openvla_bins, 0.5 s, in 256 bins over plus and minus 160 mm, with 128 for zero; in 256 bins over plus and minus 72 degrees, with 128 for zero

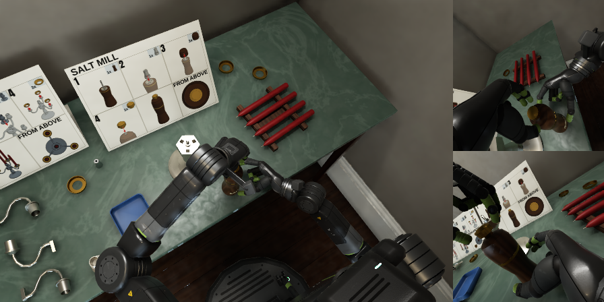R 39 88 1050, -94 27 19, -18 -90 40, 72, tips 15 3 124, 24 90 125, 6 90 125, -10 40 66, -21 39 60. L 21 43 945, -5 42 91, -58 73 -37, 43, tips 15 -18 125, 23 -76 126, 6 -76 125, -10 -40 66, -21 -39 60. Base. Camera 1055, 6 -41 -91

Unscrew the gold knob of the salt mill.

116 131 130 128 128 128 192 128 128 128 128 128 128 128 128 128 128 128 128 128 128 128 127 130 131 128 128 128 116 128 128 128 128 129 128 128 128 128 128 128 128 128 128 128 128 128 128
